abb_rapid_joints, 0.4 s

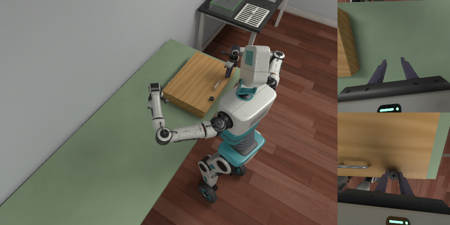R joints 78 69 -76 111 -93 93 31, 420 -339 118, 1 0 -100, 18 -98 0, 34. L joints 99 67 -85 100 -84 103 -123, 441 375 211, 0 -1 -100, -40 91 0, 52. Torso joints 355. Base. Camera -372 956 1621, 44 -37 -81, -64 -77 0
T_ROB_R: MoveAbsJ [78.2,68.7,-76.5,110.7,-93.4,93.3,30.8], vmax, fine, tool0;
T_ROB_R: g_MoveTo 34.1;
T_ROB_L: MoveAbsJ [98.8,67.4,-84.6,99.8,-84.0,102.6,-123.0], vmax, fine, tool0;
T_ROB_L: g_MoveTo 52.2;
Set_torso [354.9];
Set_base [0.0,0.0,0.0];

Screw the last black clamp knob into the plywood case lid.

T_ROB_R: MoveAbsJ [76.7,68.6,-75.2,111.0,-93.8,93.5,67.4], vmax, fine, tool0;
T_ROB_R: g_MoveTo 0.4;
Set_base [0.0,0.1,0.0];
